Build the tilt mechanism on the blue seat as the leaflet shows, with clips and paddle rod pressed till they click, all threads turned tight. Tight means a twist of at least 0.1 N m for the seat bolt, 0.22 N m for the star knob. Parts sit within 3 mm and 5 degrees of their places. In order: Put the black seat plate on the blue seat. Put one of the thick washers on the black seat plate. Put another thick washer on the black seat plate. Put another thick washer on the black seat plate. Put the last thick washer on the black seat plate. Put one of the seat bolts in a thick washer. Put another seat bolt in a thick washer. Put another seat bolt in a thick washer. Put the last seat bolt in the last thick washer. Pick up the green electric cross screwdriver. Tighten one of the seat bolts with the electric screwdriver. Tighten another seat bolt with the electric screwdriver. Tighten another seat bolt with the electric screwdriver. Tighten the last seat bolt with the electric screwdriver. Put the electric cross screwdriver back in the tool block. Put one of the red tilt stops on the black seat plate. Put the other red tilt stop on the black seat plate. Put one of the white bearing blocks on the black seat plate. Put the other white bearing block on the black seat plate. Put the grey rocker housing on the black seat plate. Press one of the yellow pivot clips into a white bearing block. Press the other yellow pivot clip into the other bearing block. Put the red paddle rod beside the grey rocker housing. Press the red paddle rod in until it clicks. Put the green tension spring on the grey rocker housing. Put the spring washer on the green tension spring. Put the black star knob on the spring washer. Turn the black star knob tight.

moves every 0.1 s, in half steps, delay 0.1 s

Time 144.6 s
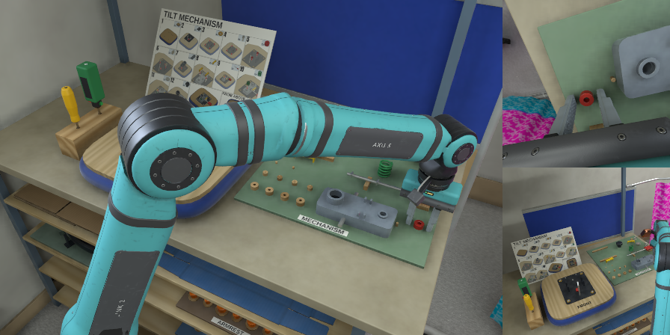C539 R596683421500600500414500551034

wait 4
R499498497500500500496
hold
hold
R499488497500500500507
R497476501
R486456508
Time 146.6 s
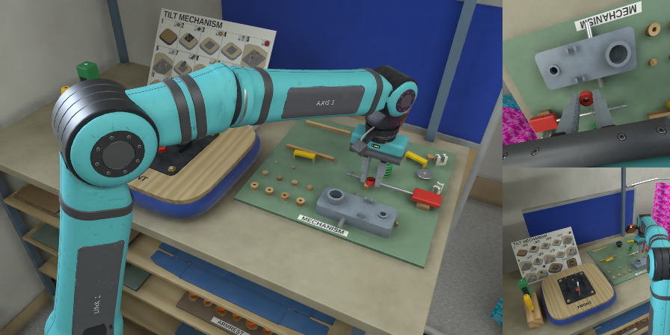C539 R566665442500600499414500551021

R370490582
R369492581
R367492580
R365492579
R366490577
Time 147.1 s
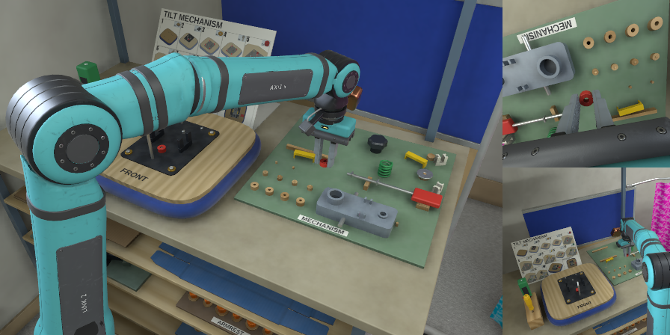C539 R540664458500600499414500551021

R365490574
R365490574
R364492573
R363492571
R363492571
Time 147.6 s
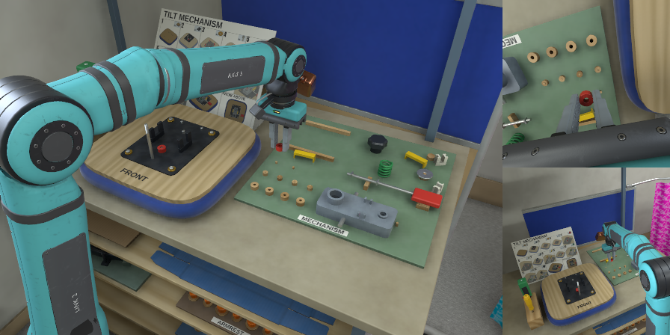C539 R515663473500600499414501551021

R362490568
R362492568
R360492567
R360492564
R360494564
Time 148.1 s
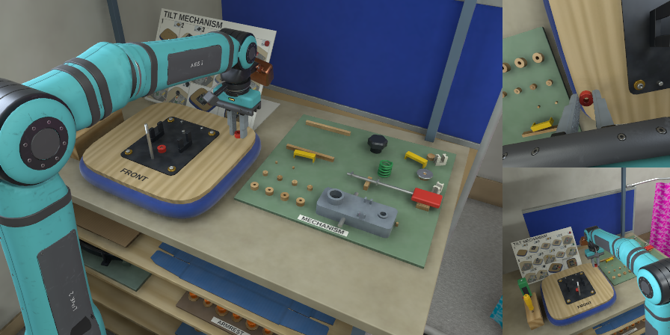C539 R488662486500600500414501551021

R361498562
R363502562
R379508554
R397514546
R428516531
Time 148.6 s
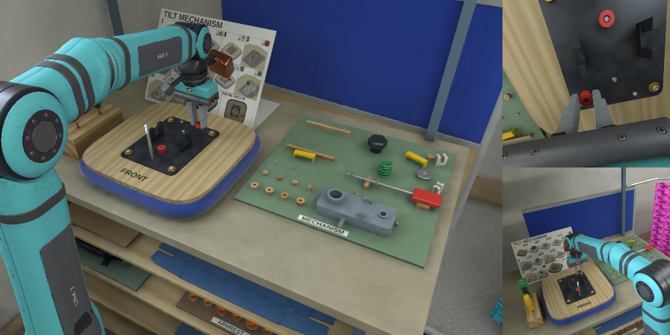C539 R465662497500600500414501551021

R453516520
R475512509
hold
hold
hold
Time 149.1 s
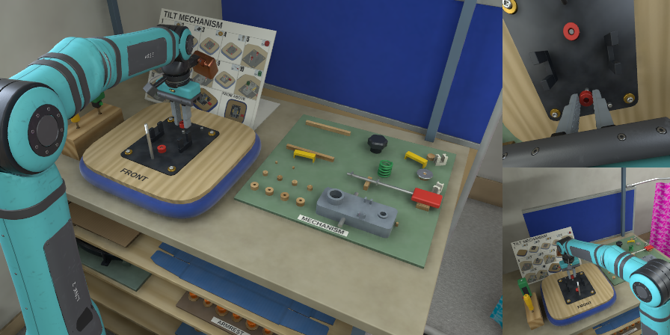C539 R455665501500600500414500551021

hold
R499500497
R499504497
R499510497
R499516497
R499520497
R498520499
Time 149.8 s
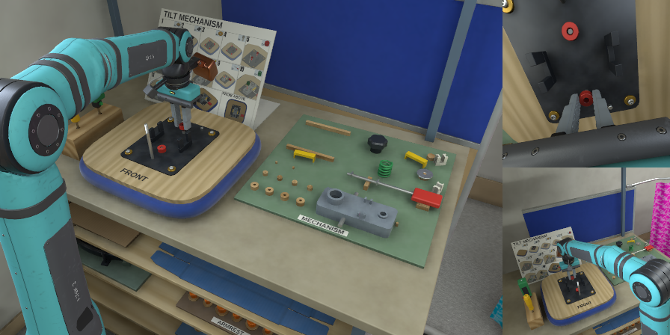C539 R455667501500600500414500551021

R498518499
R498514499
hold
R499504497
hold
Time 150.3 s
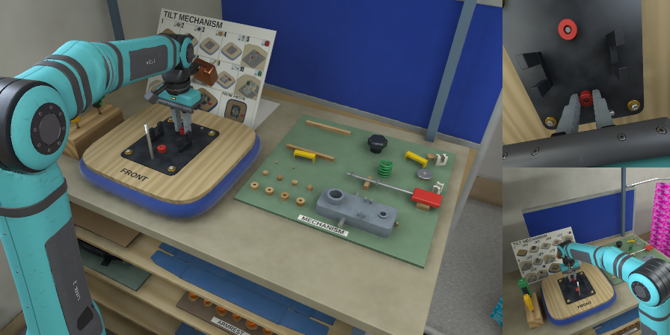C539 R455671501500600500414500551021

hold
R499500497500500500510
R499500497500500500508
hold
hold
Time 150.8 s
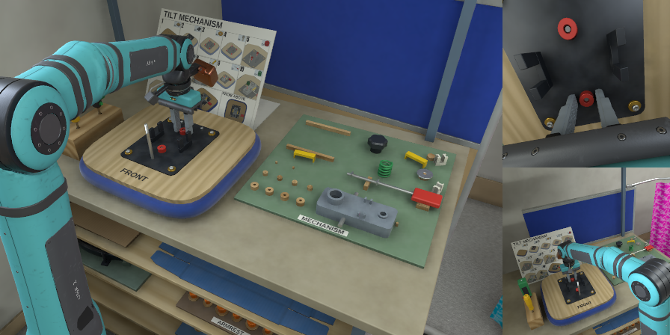C539 R455671501500600500414500551029

R499492497
R499484497
R507470495
R519456490
R544452483501502498500
R572456473
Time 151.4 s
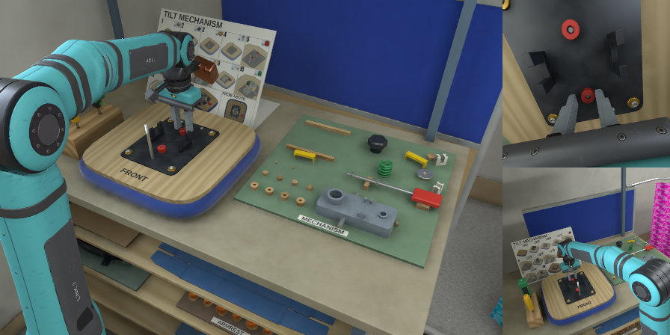C539 R456667500500600500414500551029

R600468464500504500500
R624482457500506500500
R639494451
R647500449498506499500
R651502446499506497500
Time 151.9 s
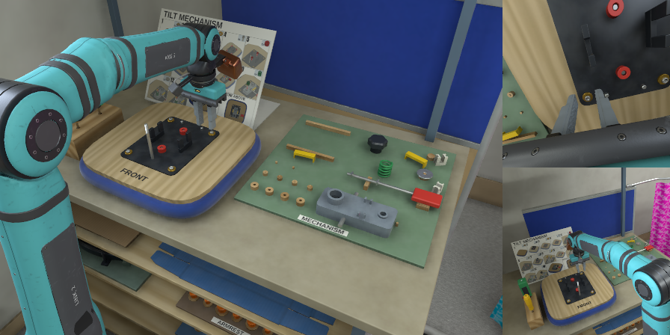C539 R477662494499600500415499553029

R651504446499506497500
R651504446501506498500
R651504446501506498500
R651504446500506500500
R651504446498506499500
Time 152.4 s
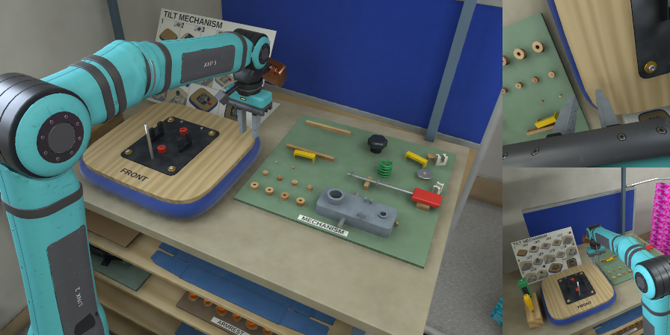C539 R506664484499600501418499557029

R651504446498506499500
R651506446499506497500
R651506446499506497500
R651506446
R651504446499506497500
